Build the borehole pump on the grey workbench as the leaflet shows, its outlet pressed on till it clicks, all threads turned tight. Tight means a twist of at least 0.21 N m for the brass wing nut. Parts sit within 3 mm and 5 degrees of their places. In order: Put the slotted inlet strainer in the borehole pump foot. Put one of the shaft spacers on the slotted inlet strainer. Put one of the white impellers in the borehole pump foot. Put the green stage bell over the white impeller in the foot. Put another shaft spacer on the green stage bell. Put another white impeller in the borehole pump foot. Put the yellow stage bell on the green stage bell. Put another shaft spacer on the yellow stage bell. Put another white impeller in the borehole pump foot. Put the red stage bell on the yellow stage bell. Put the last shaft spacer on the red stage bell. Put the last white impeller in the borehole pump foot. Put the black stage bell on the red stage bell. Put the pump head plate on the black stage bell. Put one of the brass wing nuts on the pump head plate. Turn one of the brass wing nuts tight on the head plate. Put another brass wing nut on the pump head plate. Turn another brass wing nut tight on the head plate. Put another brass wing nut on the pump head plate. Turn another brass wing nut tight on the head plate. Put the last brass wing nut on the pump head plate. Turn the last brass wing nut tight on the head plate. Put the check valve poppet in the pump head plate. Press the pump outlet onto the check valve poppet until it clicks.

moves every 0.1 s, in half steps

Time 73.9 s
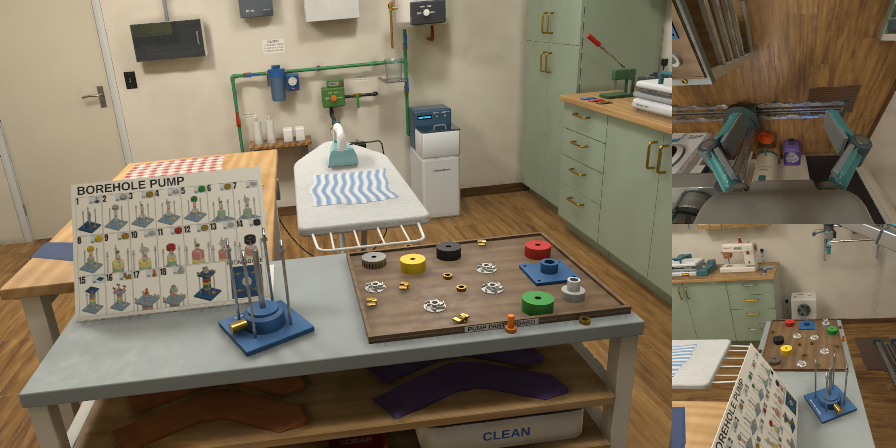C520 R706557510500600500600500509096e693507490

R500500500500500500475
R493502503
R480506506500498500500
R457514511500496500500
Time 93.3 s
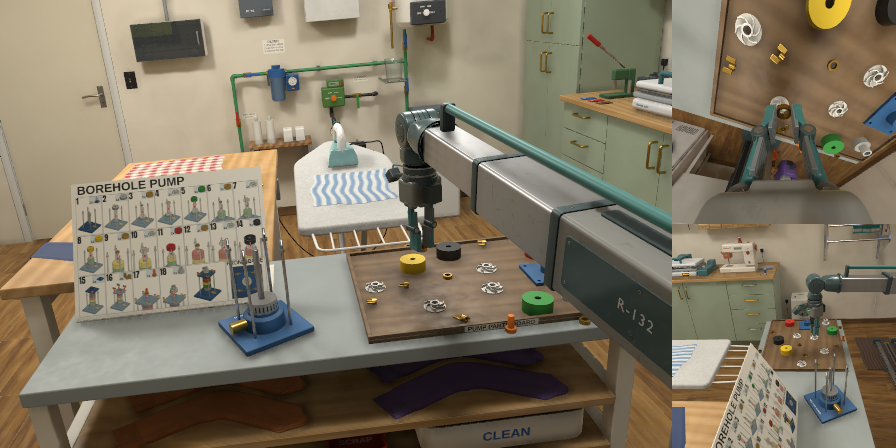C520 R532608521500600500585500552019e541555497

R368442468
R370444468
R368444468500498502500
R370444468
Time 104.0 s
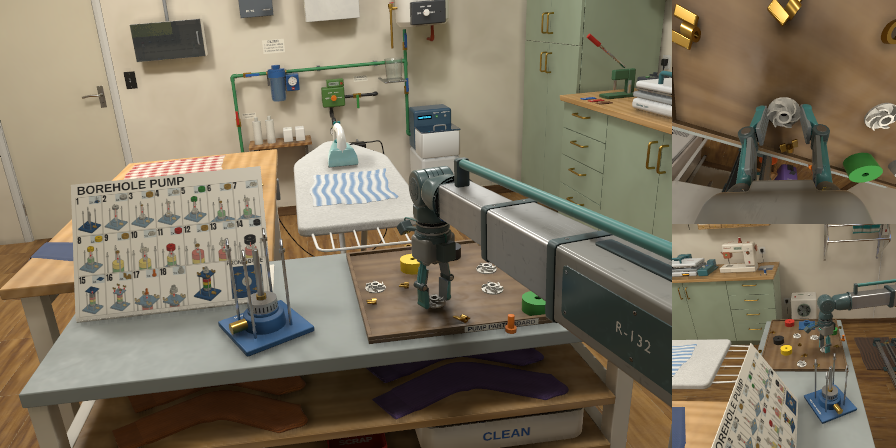C520 R539635509500600500585500553042e545575485

R464396496
R440392495
R414402492
R396414490
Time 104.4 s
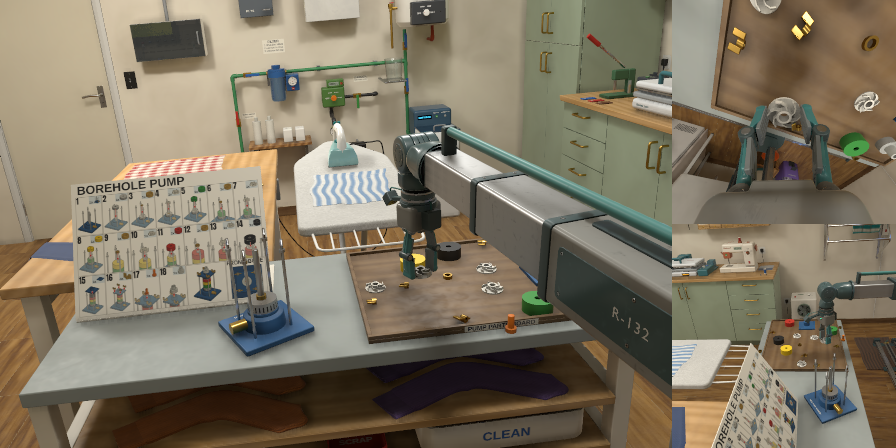C520 R531616508500600500585500553042e537560484

R384424490
R377430490
R377430490
R377432490
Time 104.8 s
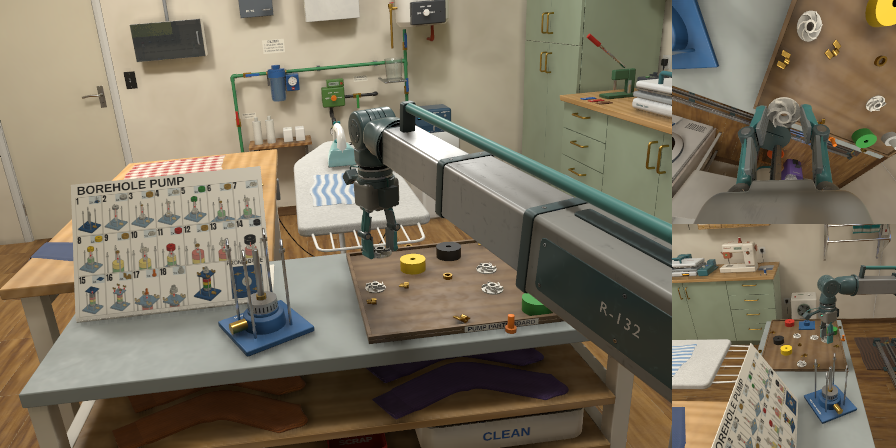C520 R513605507500600500585500553042e520550484

R378430488
R376434488
R374438488
R371446489
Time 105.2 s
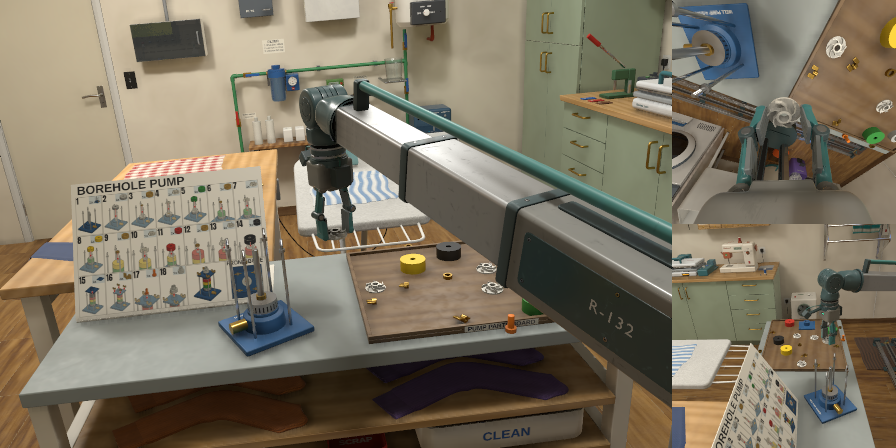C520 R490592505500600500585500553042e501539483

R366460488
R364472488
R370488489
R381498491
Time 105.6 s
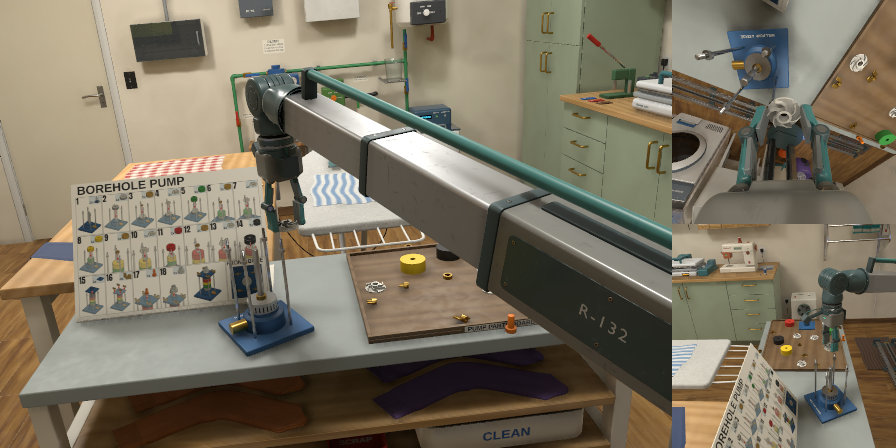C520 R468587503500600500585500553042e481534482

R408504493
R434504494
R466504497
hold
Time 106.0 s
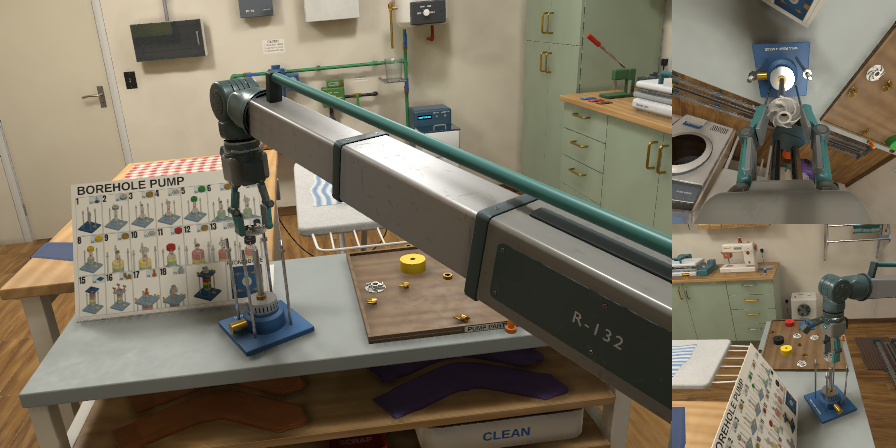C520 R455587502500600500585500553042e469535482

R496500499
hold
hold
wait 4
R500512500
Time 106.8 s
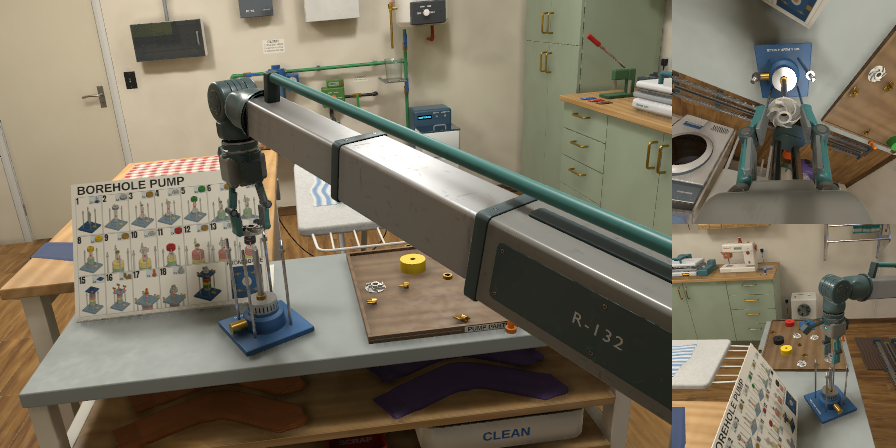C520 R454587502500600500585500553042e469535482

R500526500
R500542500
R500548500
R500546500
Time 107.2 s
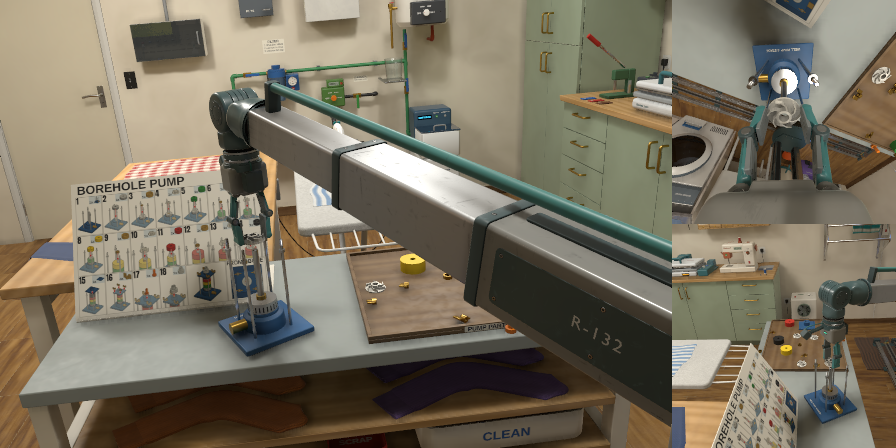C520 R454592502500600500585500553042e469539482

R500540500
R500544500
R500554500
R500572500
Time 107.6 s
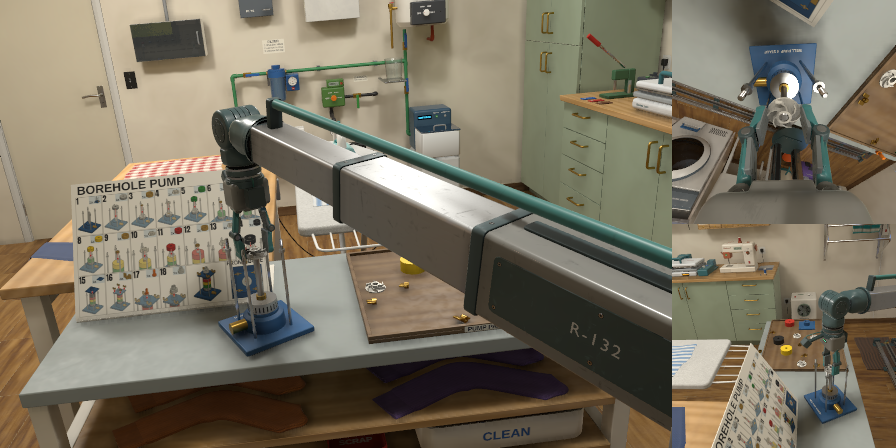C520 R454600502500600500585500553042e469546482

R500586500
R500586500
R500580500
R500558500
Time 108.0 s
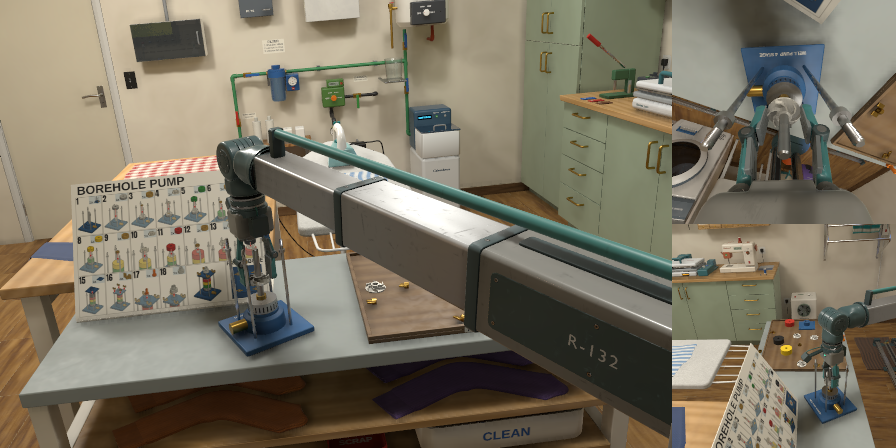C520 R454614502500600500585500553042e469559482

R500540500
R500520500
hold
hold
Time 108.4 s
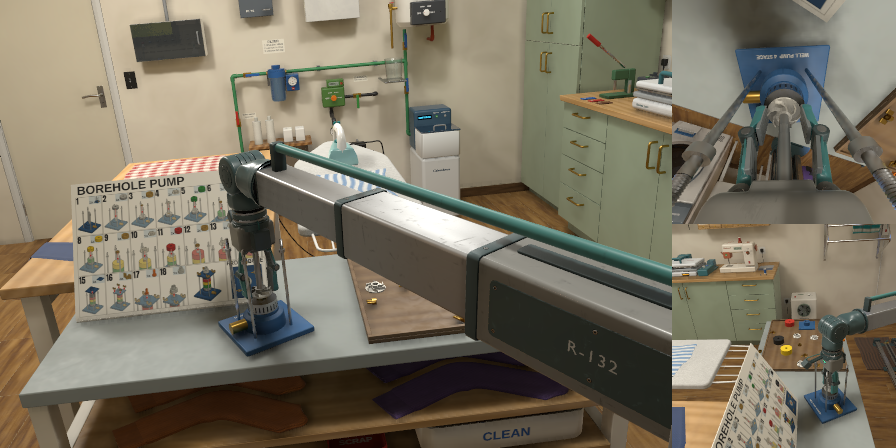C520 R454619502500600500585500553042e469563482

hold
hold
R500500500500500500510
hold
hold
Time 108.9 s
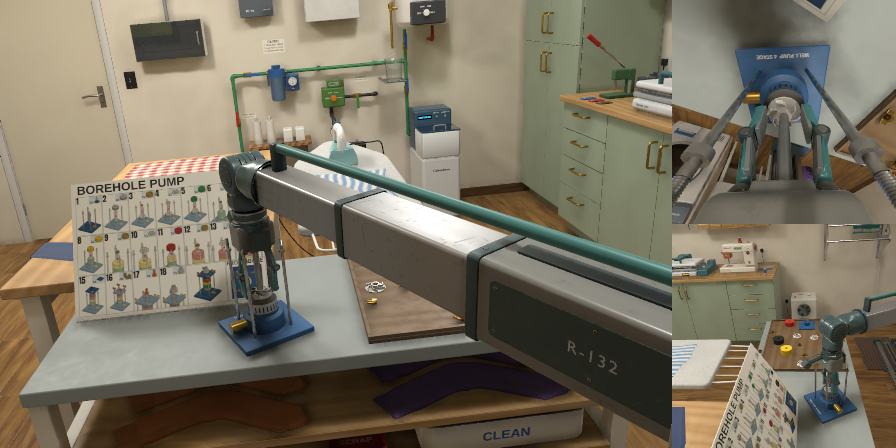C520 R454619502500600500585500553047e469563482

hold
hold
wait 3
R500486500500500500519
R500470500
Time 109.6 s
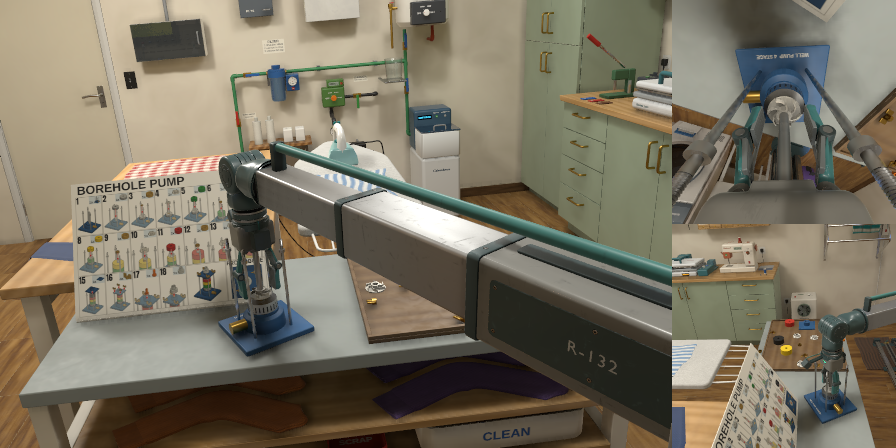C520 R454618502500600500585500553054e469563482

R500438500
R500412500
R500384500
R506372499
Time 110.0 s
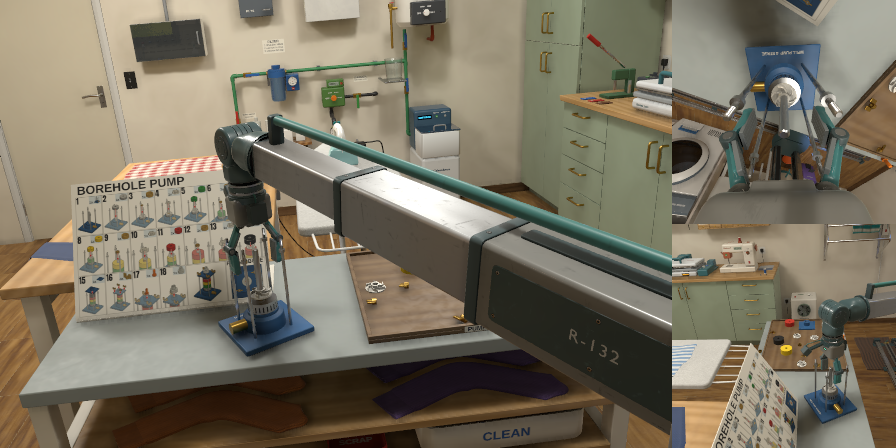C520 R454604502500600500585500553071e469552482

R529376500
R560394498
R596432500
R621468497
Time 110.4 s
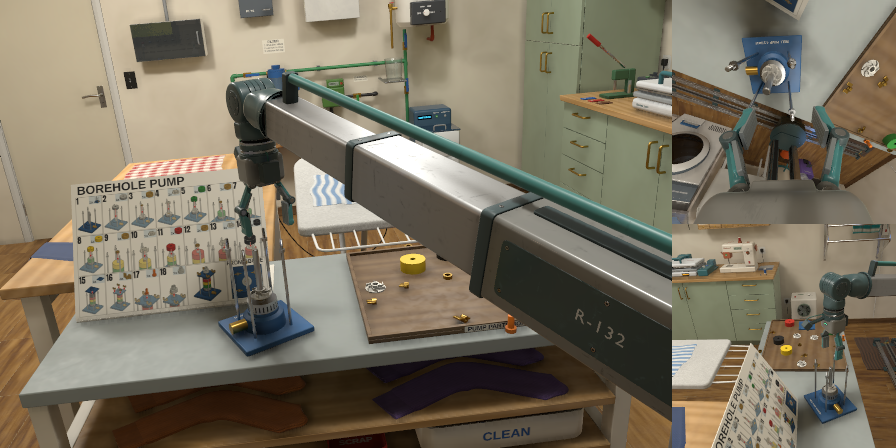C520 R465587502500600500585500553071e476535482

R635498498
R640514497
R639526499
R637534498
